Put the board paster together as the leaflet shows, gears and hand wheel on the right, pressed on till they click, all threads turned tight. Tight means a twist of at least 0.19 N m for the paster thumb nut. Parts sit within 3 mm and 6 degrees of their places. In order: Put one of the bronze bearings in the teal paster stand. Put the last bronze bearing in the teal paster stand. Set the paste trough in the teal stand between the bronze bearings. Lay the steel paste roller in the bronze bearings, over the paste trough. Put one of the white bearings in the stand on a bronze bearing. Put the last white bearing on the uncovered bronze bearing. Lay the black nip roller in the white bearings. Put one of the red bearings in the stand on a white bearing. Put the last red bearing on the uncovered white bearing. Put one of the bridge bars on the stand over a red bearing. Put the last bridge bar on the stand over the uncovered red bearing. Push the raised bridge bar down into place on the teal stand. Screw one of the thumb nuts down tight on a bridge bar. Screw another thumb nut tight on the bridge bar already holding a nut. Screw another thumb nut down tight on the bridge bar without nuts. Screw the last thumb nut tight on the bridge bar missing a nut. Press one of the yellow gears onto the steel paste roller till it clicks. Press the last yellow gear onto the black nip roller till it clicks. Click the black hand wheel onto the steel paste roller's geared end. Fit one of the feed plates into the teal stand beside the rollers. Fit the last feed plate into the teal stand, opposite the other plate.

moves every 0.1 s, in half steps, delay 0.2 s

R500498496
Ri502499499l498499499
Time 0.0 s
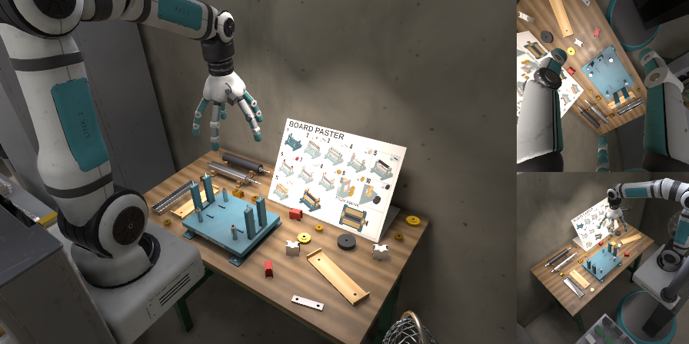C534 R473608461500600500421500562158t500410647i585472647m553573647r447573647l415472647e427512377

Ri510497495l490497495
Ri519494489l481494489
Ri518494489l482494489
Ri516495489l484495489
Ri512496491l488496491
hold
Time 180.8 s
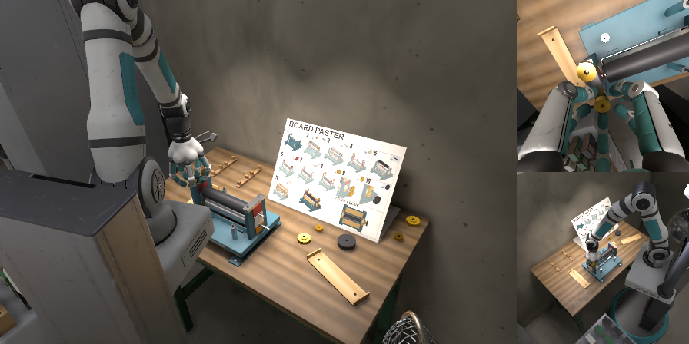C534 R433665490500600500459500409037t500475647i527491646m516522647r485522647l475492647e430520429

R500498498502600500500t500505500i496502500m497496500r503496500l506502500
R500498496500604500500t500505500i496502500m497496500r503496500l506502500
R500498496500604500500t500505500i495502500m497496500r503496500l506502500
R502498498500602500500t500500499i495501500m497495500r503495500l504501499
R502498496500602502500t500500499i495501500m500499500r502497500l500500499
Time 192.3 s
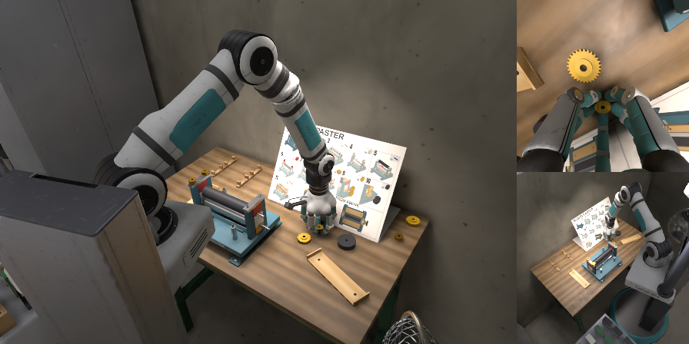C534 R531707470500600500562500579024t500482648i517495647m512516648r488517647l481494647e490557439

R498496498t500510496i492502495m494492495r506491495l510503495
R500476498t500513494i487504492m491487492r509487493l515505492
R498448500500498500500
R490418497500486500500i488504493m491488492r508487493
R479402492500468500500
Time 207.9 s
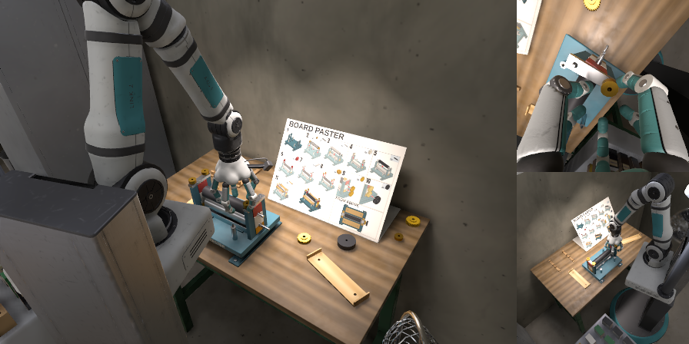C534 R469664458500600500414500448059t500463647i545486649m522530647r478530646l465489646e440515412

R493498525i482503496
R501500526i475504495
R513500524i476499495
R524498515i484496496
R528500499i493496498
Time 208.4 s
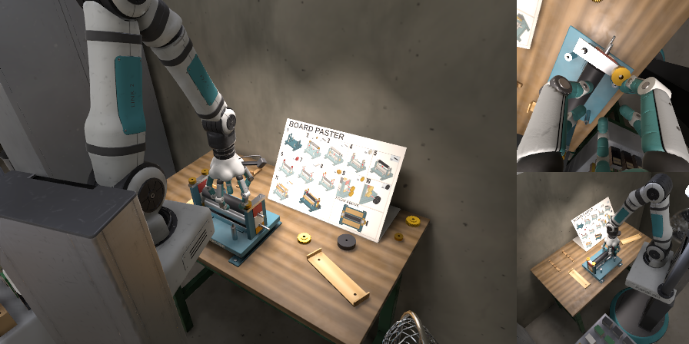C534 R467665463500600500414500449059t500463647i534495645m522530647r478530646l465489646e441516415

R526500487i502497501
R521498478i509498503
R517500474500498500500i514499505
R516502470500490500500i516499505
R516502464500484500500i518499506
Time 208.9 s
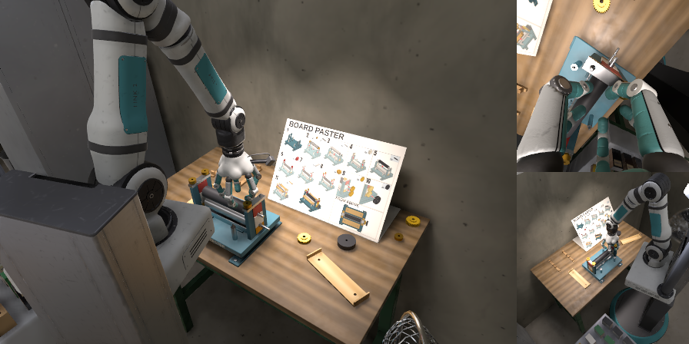C534 R473664463500600500414500448059t500463647i522488642m522530647r478530646l465489646e443516415

R517502462500482502500i521502506
R516500470500484500500i509503502
R510498483i499502499
Ri495501499
R500500500500498500500i495500499
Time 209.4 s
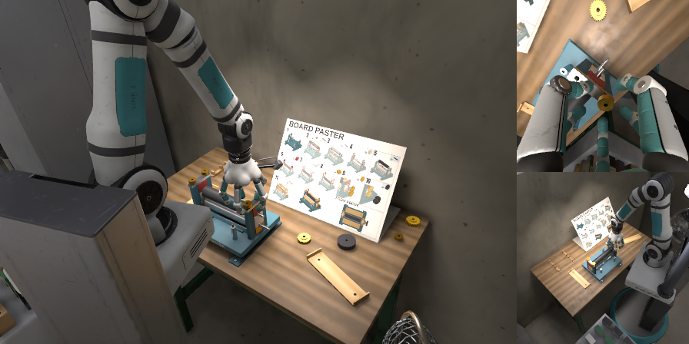C534 R478665454500600501422500437059t500463647i541488648m522530647r478530646l465489646e444516412

R500500500
hold
R500498498t500502500i497501500m498498500r501498500l501500500
R500498498500502500500t500505500i495502500m497495500r503496500l504501500
Rt500505500i495502500
R500500498500502500500t500505500i494502500m497495500r503496500l504501500
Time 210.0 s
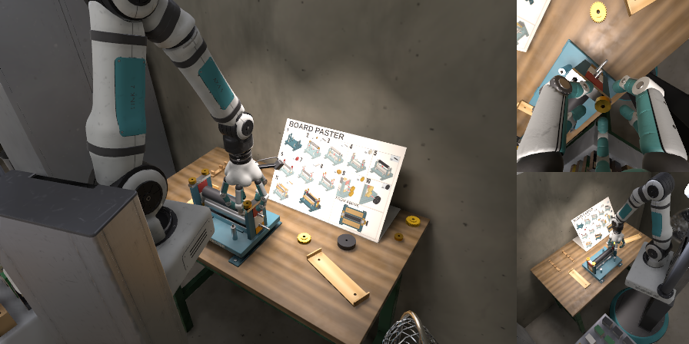C534 R478665454500600500423500436056t500464647i535489647m521529647r479529646l465489646e444516412

R500500498500504500500t500505500i494502500m496495500r503496500l504501500
Rt500505500i494502500r503496500l504501500
R500498498500502500500t500505500i494502500m496495500r503496500l504502500
R500498498500504500500t500505500i494502500m496495500r503496500l504502500
R500498498500514500500t500505500i494502499m496495499r503496500l504502500
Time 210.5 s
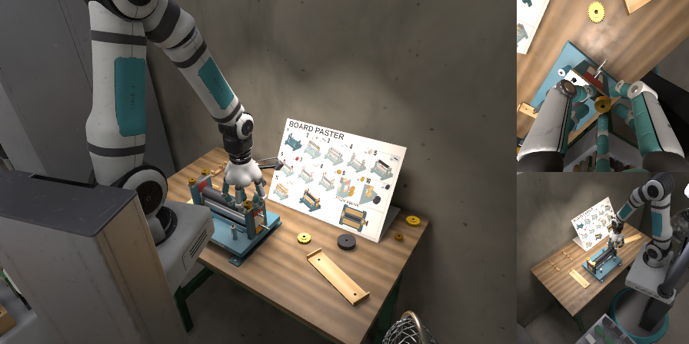C534 R478665454500600500421500438042t500472647i527492647m516523647r483524647l471490646e444516412

R500500498500550500500t500505500i494502499m496495499r503496500l504501500
R500500500500586500500t500505500i494502500m497495500r503496500l504501500
R500500500500600500500t500505500m497496500r503496500l504501500
R500498498500604500500t500505500i499500500m499498500r503496500l504501500
R500498498500604500500t500501500i500501499m500500499r503496500l505501500
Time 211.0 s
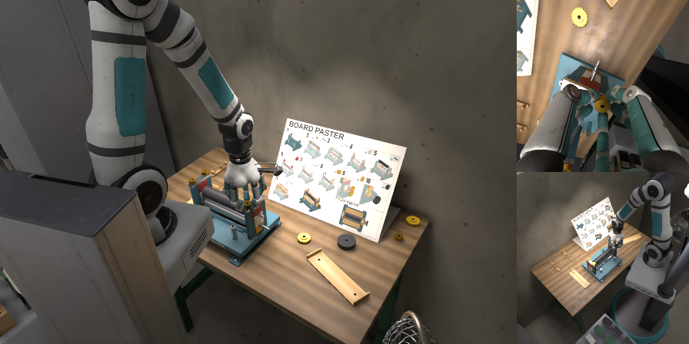C534 R478665454500600500404500471026t500479647i519494647m511516647r487518647l476492646e444516412

R500500500500604500500r500499500l505501500
R500500500500604500500t500500499l505502500
R500498498502602500500l505502500
R500498498502602500500t500506497i493503497m496496497r505493496l505501497
R500500498500604502500t500511495i486505493m492490494r509488493l512501493
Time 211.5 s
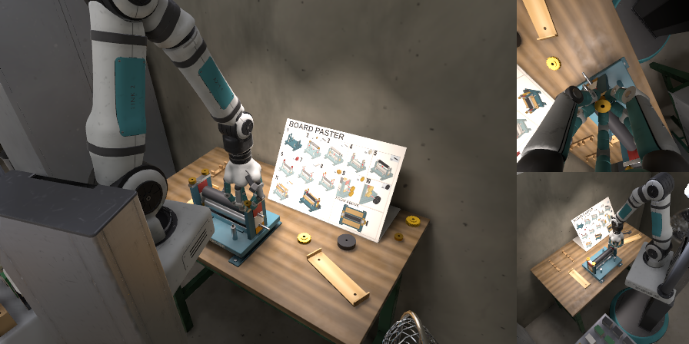C534 R478665454500600500430500572023t500481647i519493647m512515647r489516647l482495647e444516412

R500500498500594502500t500515493i481507489m487485489r512484489l519501488
R500498498500556500500t500513494i485508491m487488491r508484491l516501491
R500498498t500513493i486511490r505481490l517499491
Ri486513490m485489491r504480490l518497491
Ri486514490r503479490
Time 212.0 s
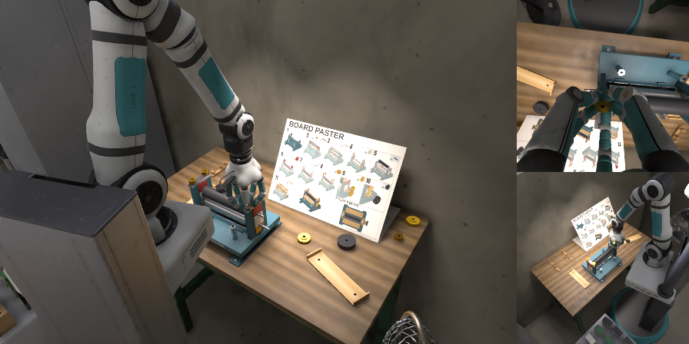C534 R478665454500600500495500600020t500483647i515491646m513512646r494517646l483498646e444516412

R500498498500512500500m485490490r503479489l518496490
R500498498500550500500i487515490m485490490r503479489l519496490
R500498498500586500500
R500498498500602500500i487516490m485490490r502478489l519495490
R500498498500604500500
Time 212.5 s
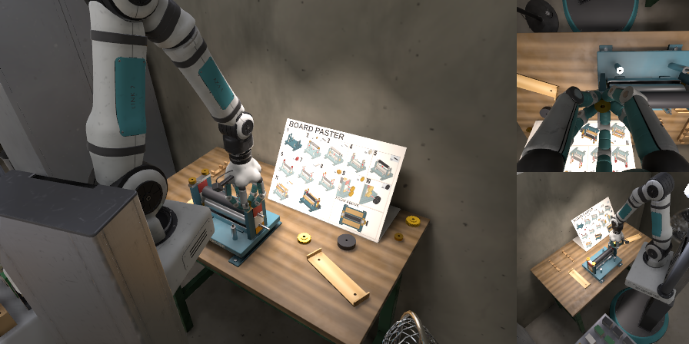C534 R478665454500600500513500599019t500483647i515491646m512512646r493516646l483497646e444516412

R500498496500574500500
hold
R500498496500508500500
Ri487515490m486490491r503478489
hold
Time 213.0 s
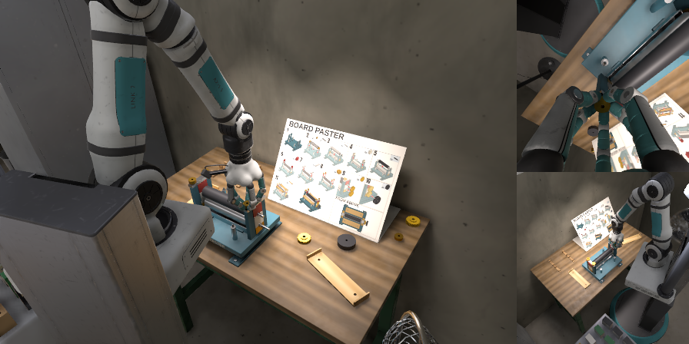C534 R478665454500600500574500567019t500482647i515493646m511513646r491515647l483495646e444516412

Rt500512494i487511491m489490492r506481490l517500491
Rt500506498i494505497m494496497r502491496l508499497
Rt500499500i501500500m499500500r500499500l500499500
Rm500501500r499500500l500499500
Rt500499499l499499499
R500482496i501501499m500501499r498500499
R502460498t500498499i502500499m500501499r498501499l498499499
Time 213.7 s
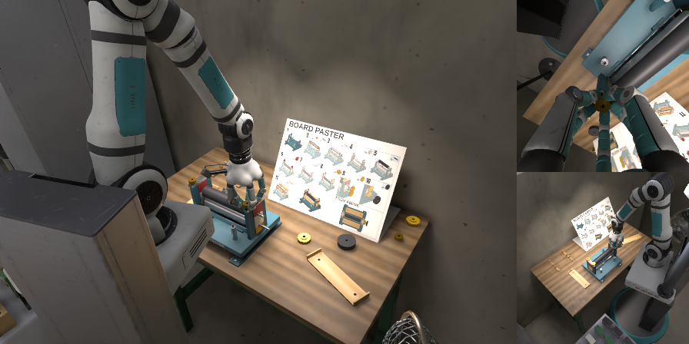C534 R478665454500600500575500567022t500481647i517492646m512514647r491517647l481495647e444516412

R529452495500496500500t500495500i505499499m503504499r496504499l495498500
R567460492500494500500t500492500i509498501m505508500r494506500l492497501
R598478489498492500500t500490500i511498501m506510501r492508500l489496501
R614498489498490500500t500489500i512498501m507511501r492508501l489496501
R620508488498488500500t500489500i512497500m507510501r492509500l488496500
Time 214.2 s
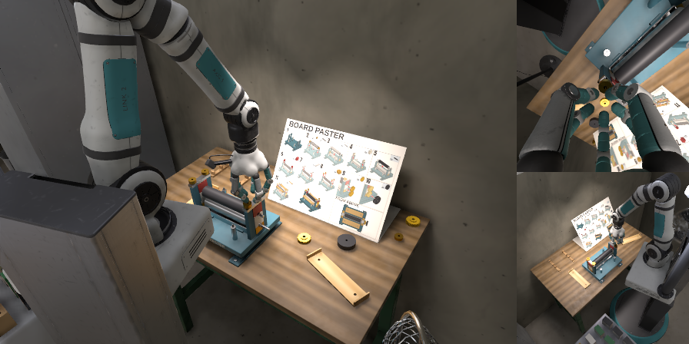C534 R485656453500600500573500568032t500475647i522491646m515518645r487520646l477493646e441514406

R618508487498488500500t500489500i512497500m507510500r493509500l489496500
R618508487498490498500t500489500i512496500m507510500r493510500l489496500
R618508485496490498500t500489500i512496500m507510500r493510500l489496500
R618508485496488498500t500489500i511496500m507510500r493510500l488496500
R618508487498488498500t500489500i511497500m507510500r493509500l488496500
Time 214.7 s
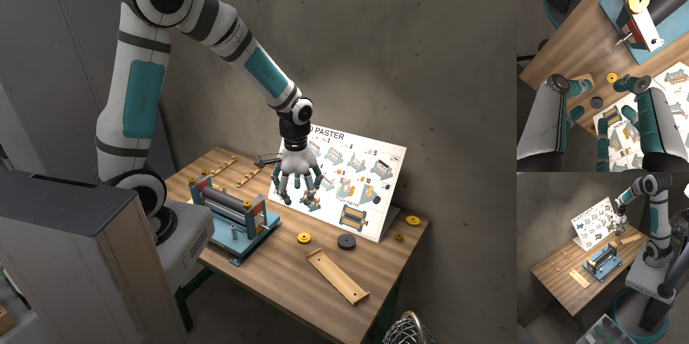C534 R520657450500600498565502576071t500456647i541487646m526535647r475535647l459487647e463522414

R616508487498490498500t500489500i511497500m507510500r493509500l489496500
R616508487498490498500t500489500i511497500m507510500r493509500l489496500
R616508487498488500500t500489500i511496500m507509500r493510500l489496500
R616508487498488500500t500489500i511496500m506509500r493509500l489497500
R616508487498490498500t500493500m504506500l493498500
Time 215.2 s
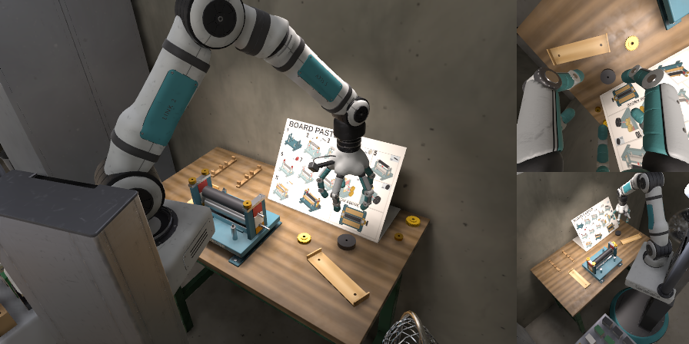C534 R550659447500600496557503582103t500441647i556482647m535548647r465547647l443481647e479532416

R616510487498490498500
R608526488498490498500r499502500
R596550489498492498500
R567578492498494498500
R537602496
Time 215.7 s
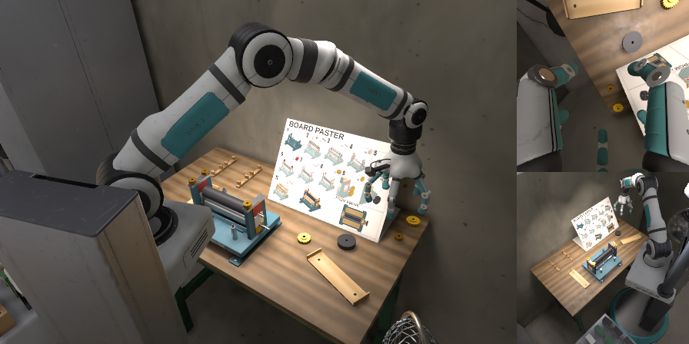C534 R585665444500600494548506588124t500430647i566478647m541557647r459556647l433478647e502558418

R512606499500498496500
R500602500
R496578500
R498548500
R498522500
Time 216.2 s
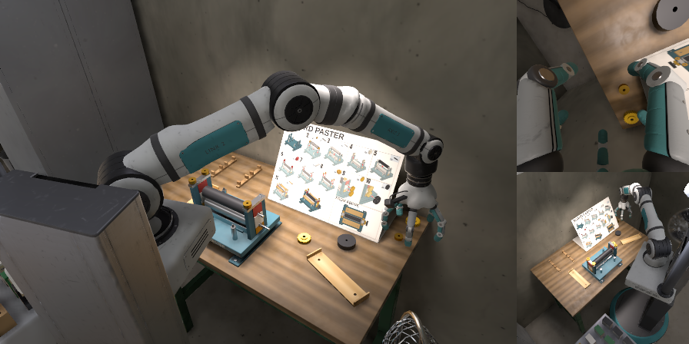C534 R593693443500600493545506589124t500430647i567478647m541557647r459557647l433478647e510579420

R496510500
R498502500
hold
hold
hold
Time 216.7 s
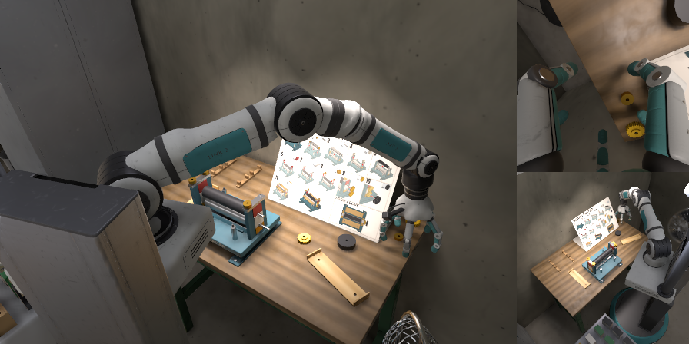C534 R593698443501600493545506589124t500430647i567478647m541557647r459557647l433478647e510581420

hold
R496496500
R494496499
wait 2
R498512500
R500528500
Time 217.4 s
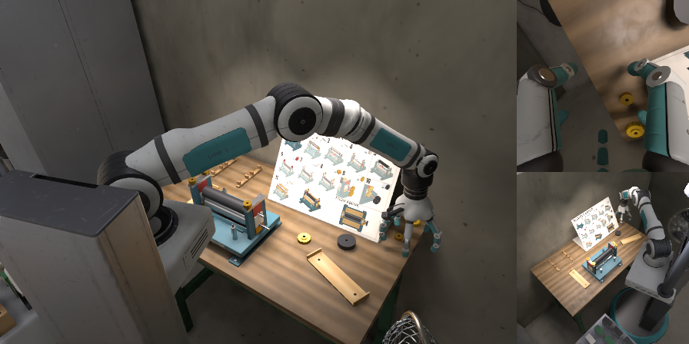C534 R593698443501600493545505589124t500430647i567478647m541557647r459557647l433478647e510581420

R500534500
R498528498500500500500
R495516489
R496506481
R495500475
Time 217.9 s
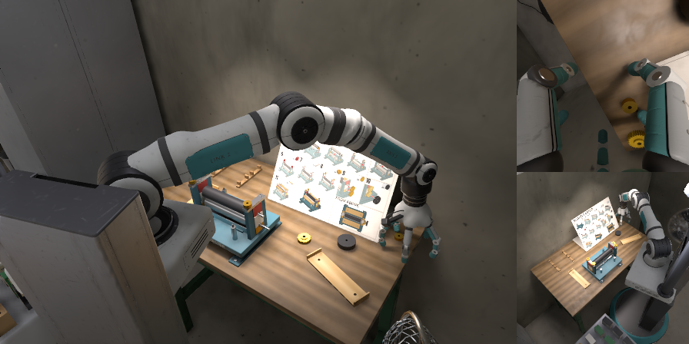C534 R593705443501600493545506589124t500430647i567478647m541557647r459557647l433478647e511586420

R495498473
R495498473
R495496475
R496494483
R497492492
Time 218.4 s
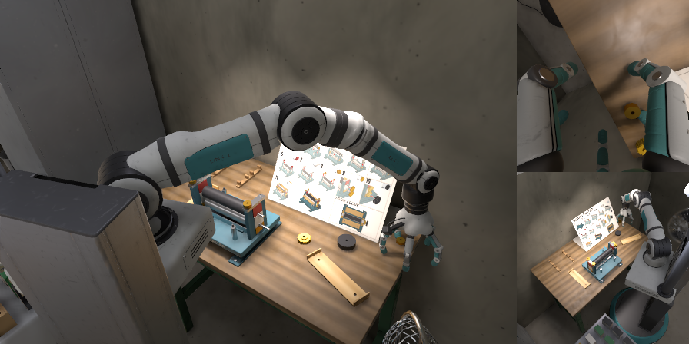C534 R592706436501600493545506589125t500430647i567478647m541557647r459557647l433478647e512584417

R498492498
hold
hold
hold
hold
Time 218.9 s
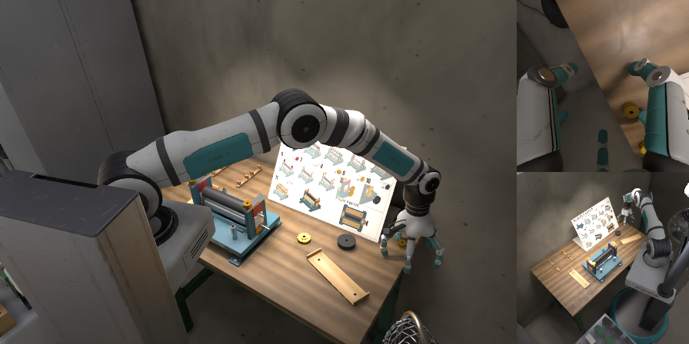C534 R592705435501600493545506589125t500430647i567478647m541557647r459557647l433478647e512583416

R498484500
R498474500
R498474500
R496480498
hold
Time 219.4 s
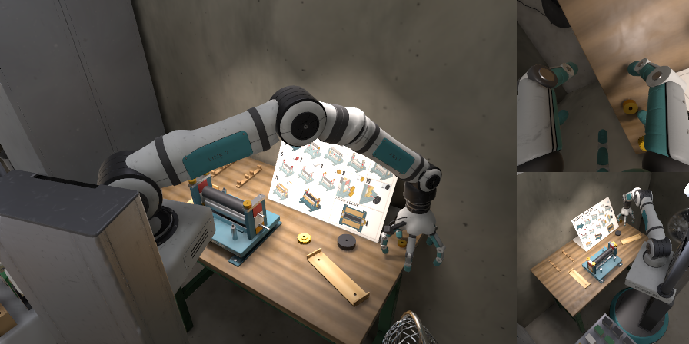C534 R592702435501600493545505589125t500430647i567478647m541557647r459557647l433478647e511581416

hold
hold
hold
R498474500t500503500i498501500m499499500r501499500l501500500
R498446500t500506500i495502500m497496500r503497500l504501500
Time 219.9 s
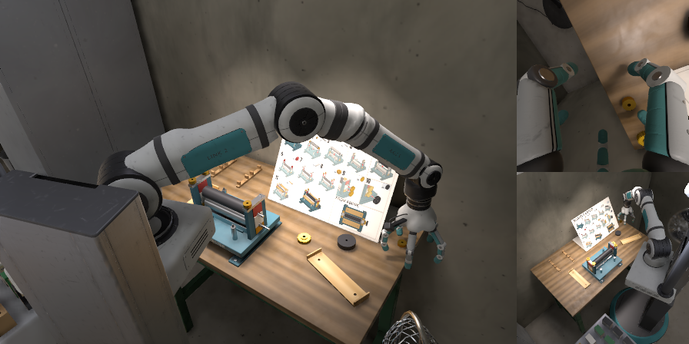C534 R592700435501600493545506589125t500430647i567478647m541557647r459557647l433478647e511579416

R498416500t500509500i492503500m495493500r505494500l507502500
R496394498t500509500i490503500m494492500r506492500l510503500
R496382498t500507500i489503500m494491500r506491500l511504500
R498380498t500505500i489503500m493491500r506491500l511504500
R500380500t500504500i489504500m493491500r507490500l511504500
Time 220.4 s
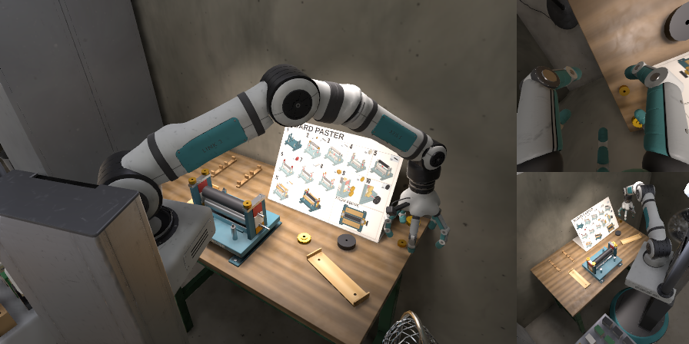C534 R592680435501600493545505589106t500440647i557481647m536550647r464550647l441481647e506564415

R498380500t500505500i489504500m493491500r507490500l511503500
R498380500t500507500i489504500m493490500r507490500l511503500
R498382502t500509500i489504500m493490500r507491500l511504500
R496386518504502500500t500510500i489504500m493490500r507491500l511504500
R492406535506506503500t500511500i489504500m493491500r507491500l511504500
